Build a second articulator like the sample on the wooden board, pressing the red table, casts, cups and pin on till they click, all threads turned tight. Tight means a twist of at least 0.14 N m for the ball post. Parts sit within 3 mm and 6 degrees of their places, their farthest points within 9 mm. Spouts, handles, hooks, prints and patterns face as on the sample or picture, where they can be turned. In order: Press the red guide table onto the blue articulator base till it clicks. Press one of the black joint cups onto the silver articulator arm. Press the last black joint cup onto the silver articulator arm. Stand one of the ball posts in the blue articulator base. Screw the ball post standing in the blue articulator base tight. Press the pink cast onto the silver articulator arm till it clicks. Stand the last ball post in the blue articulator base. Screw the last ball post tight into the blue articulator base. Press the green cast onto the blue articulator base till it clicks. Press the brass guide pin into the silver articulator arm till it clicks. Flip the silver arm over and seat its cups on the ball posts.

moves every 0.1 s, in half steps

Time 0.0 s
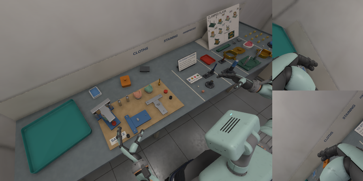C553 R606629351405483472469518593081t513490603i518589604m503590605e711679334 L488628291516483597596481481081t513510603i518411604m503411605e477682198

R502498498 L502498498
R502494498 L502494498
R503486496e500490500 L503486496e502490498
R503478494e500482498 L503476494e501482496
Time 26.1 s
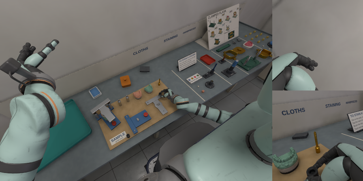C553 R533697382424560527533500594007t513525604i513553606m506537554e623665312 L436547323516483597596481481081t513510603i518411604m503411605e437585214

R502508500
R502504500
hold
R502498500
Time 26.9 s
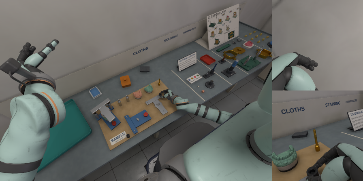C553 R533699382424560527533500594007t513525604i513553605m506537554e623665312 L436547323516483597596481481081t513510603i518411604m503411605e437585214

R502506500t508546468i511458467m500501500
R502510498
R502514500i511458467m500501499
R502516502t504542470i511456466
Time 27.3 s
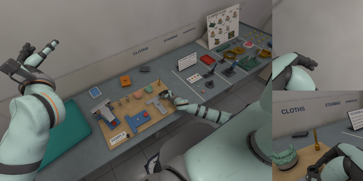C553 R533699381424559527533500594004t517529603i513554605m506538554e622665312 L436547322516482597596481481081t513510603i518411604m503411605e437585214

R502518502t503540472
R502522504t503541471
R502526504
R502528504
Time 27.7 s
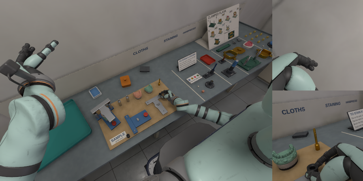C553 R533700381424559527533499594004t521531602i514556605m506538553e622665311 L436547321516482597596481480081t513510603i518411604m503411605e437585214

hold
hold
R501522506496502497500
Re495500507
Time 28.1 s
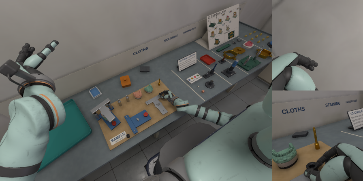C553 R533701381424559528533498594003t523531602i513556605m506538553e622665311 L436547321516482597596481480081t513510603i518411604m503411605e437585214

hold
hold
R501524506
R501526506
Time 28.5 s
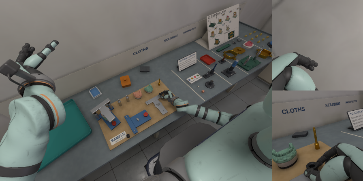C553 R533701381424559528533498594003t523532602i513556605m506538553e622665312 L436547321516482597596481480081t513510603i518411604m503411605e437585214

R501528506
R501530506
hold
R501530508
hold
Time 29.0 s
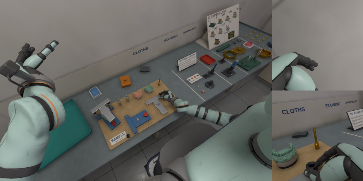C553 R533701381424558528533497594003t524532602i514556604m506538553e622665312 L436547321516482597596481480081t513510603i518411604m503411605e437585214

hold
R501518506
R501508506t499531482i506461479
R501500506t498512496i501485496
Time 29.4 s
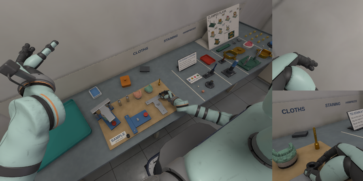C553 R533701381424559528533498594003t524532602i513556604m506538553e622665312 L436547322516482597596481481081t513510603i518411604m503411605e437585214

R501496506t500499500i501500500
Rt499499500i501502500
R500496502t499500499i501503500
R500496500t500500499i501503500
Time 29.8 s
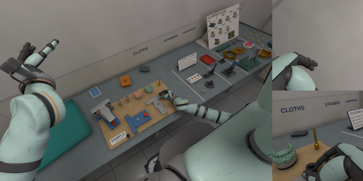C553 R533700382425560527533499594008t524528603i514558605m506538553e622665312 L436547323516483597596481481081t513510603i518411604m503411605e437585214

R500494500t500499499i500503500
R502486500i500503500
R504478500i500501500
R504476500t498497501i500499500m500499502
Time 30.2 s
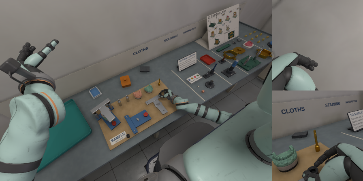C553 R533698382425560527533500594010t524527602i514561605m506538553e622665312 L436547323516483597596481481081t513510603i518411604m503411605e437585214

R504478498t489497502i499500500m500499509e507498505
R502484498t489503502i499494500
R502492500t491506502i499491501
Rt497502501i500490501
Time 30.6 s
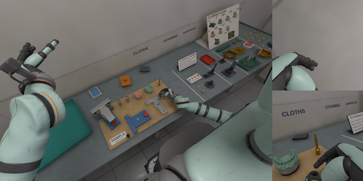C553 R533695381425560527533500594007t514527604i513556605m506537561e623665312 L436547323516483597596481481081t513510603i518411604m503411605e437585214

R502496500t499503500i500495500
Ri500496500
R502498500t500509498i501493498
R502504500t500501500i500498500
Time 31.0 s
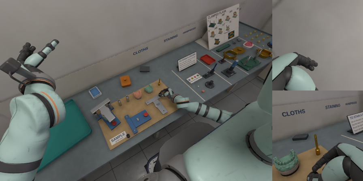C553 R533695382425560527533500594000t513531604i513549605m506537562e623665312 L436547323516483597596481481081t513510603i518411604m503411605e437585214

R502510500t501508497i502492497
R502510500t500497501i500501501
R504512500
R504512500t496495501i499503501
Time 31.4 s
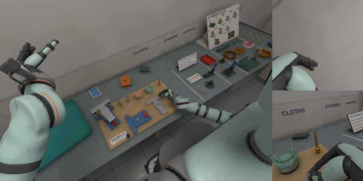C553 R533696381425560527533500594000t516534603i514546605m506537562e623665312 L436547322516482597596481481081t513510603i518411604m503411605e437585214

R502516500t495494502
R502520502t494493502i499503501
R502520504t492493501i498505501
Rt490493501i498507502
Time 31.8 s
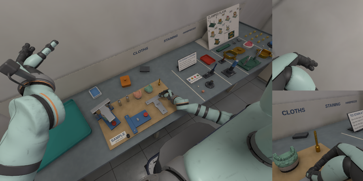C553 R533698381424559527533499594000t518533604i514544604m506537562e622665312 L436547322516482597596481481081t513510603i518411604m503411605e437585214

Rt489493501i498508502
Rt488494501i498509502
Ri497510503
Rt502500500i497514503
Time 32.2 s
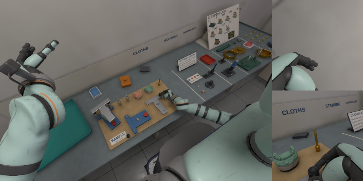C553 R533698381424559527533499594001t508526605i515543604m506537562e622665312 L436547322516482597596481481081t513510603i518411604m503411605e437585214

R504508503t505501499i496517502
R504504503t506501499i496518502
R504498503i495519502
R507494505i496519502
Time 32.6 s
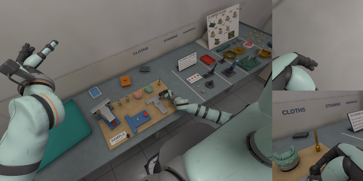C553 R533698381425560527533499594004t512527604i513551605m506537562e622665311 L436547322516482597596481481081t513510603i518411604m503411605e437585214

R512486503
R514478500i497508501e517496506
R501468508499494492500i498502501
R484464518498486482500i501491500
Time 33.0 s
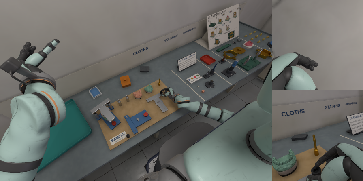C553 R534694382425561526533500594011t513527604i511564606m506537562e625664314 L436547323516483597596481481081t513510603i518411604m503411605e437585214

R469464530495482476500i502488499
R456466538495478472500i502489499
R453468542494478470500i501494499
R455468542493478473500e454466582
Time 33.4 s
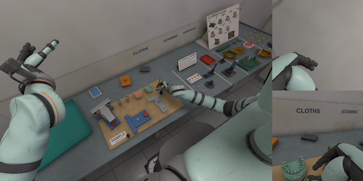C553 R525687389437577512516497599005t513527604i513553606m506537562e617660330 L436547323516483597596481481081t513510603i518411604m503411605e437585214

R458468537493480475500e453462576
R464470533495482476500
R475478523498486482500
R486486514499492488500
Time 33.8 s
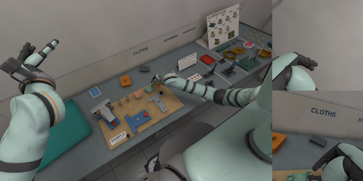C553 R517682396451587502502499600005t513527604i513552605m506537562e607653343 L436547323516483597596481481081t513510603i518411604m503411605e437585213

R495490505
R500494500500498500500
hold
hold
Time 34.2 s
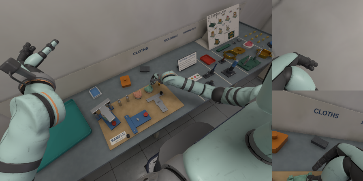C553 R516681397453588500500500600005t513527604i513552605m506537562e606652345 L436547323516483597596481481081t513510603i518411604m503411605e437585213

R502498500
hold
Li499500500m500506500
Li498500500m500528495
Li496500500m501547477
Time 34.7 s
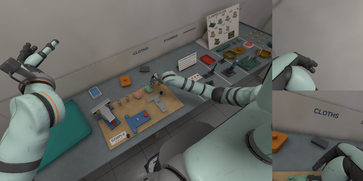C553 R516681397453588500501500600005t513527604i513552605m506537562e606652345 L436547323516483597596481481079t513510603i517411604m503427604e437585213

Li496500500m502545463
Lm502526465
Lm502509479
Lm500502492
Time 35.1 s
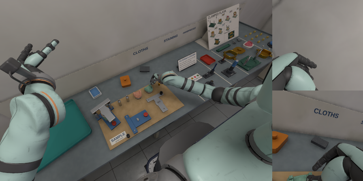C553 R516681397453588500501500600005t513527604i513552605m506537562e606652345 L436547323516483597596481481060t513511603i513412604m505463566e437585213

Lm500501495
hold
L506504501498502502500
L509520511493506505500
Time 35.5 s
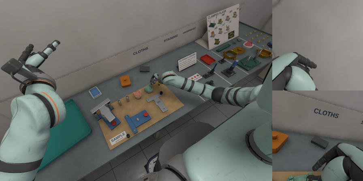C553 R516681397453588500501500600005t513527604i513552605m506537562e606652345 L436548323518484597596482480060t513511603i513412604m505464563e437585213

L513540525485510506500
L519562536477516511500
L527586543472524516500
L536608544468530516500
